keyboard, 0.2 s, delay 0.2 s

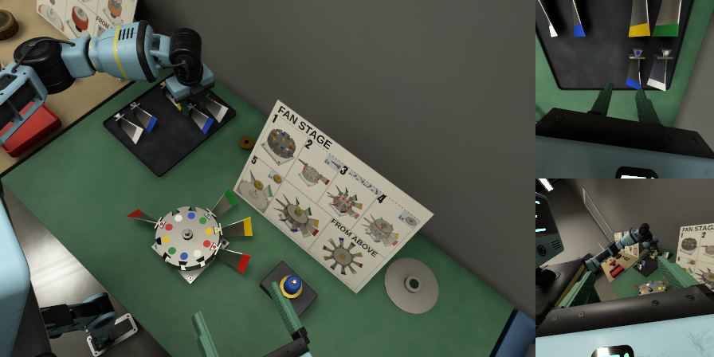R 9 561 81, -44 7 90, 86 31 40, 110. L -127 870 645, 0 100 -1, 82 0 57, 40. Base. Camera 1828, 8 89 45, 100 -9 0

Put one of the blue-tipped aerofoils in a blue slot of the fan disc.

L> a2 f14 w7 q2
